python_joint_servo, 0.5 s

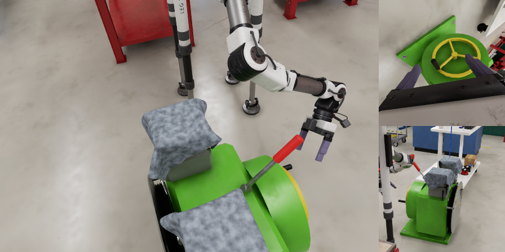R joints 15 63 -123 91 31 -96 14, 676 144 321, 49 -50 -72, 84 6 53, 110. Torso joints 370. Camera 1166 -315 1159, -66 7 -75, 23 97 -11
arm.servo_j([0.261, 1.106, -2.154, 1.589, 0.532, -1.676, 0.242])
arm.gripper.move(0.110)
torso.move(0.370)

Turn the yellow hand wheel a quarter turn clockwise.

finish()
